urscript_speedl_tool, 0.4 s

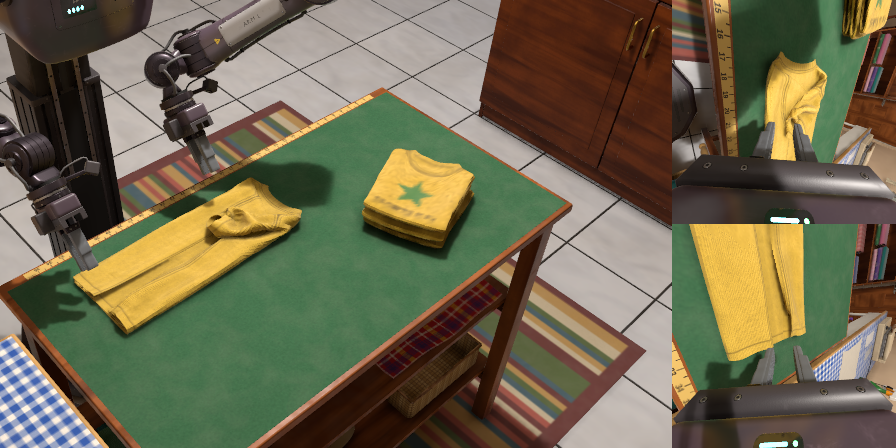R -378 1045 972, 46 75 -48, 52 -66 -54, 26. L -195 1040 1242, 46 75 -48, 52 -66 -54, 26. Base. Camera 1121, 4 69 72, 100 -6 0

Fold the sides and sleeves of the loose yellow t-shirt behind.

speedl(in_tool([0.001, 0.000, 0.000, 0.00, 0.00, 0.00]), a=5) # right
rq_move(194) # right
speedl(in_tool([-0.020, 0.031, 0.016, 0.27, -0.01, -0.01]), a=5) # left
rq_move(186) # left
set_base([0.000, 0.000, 0.000])
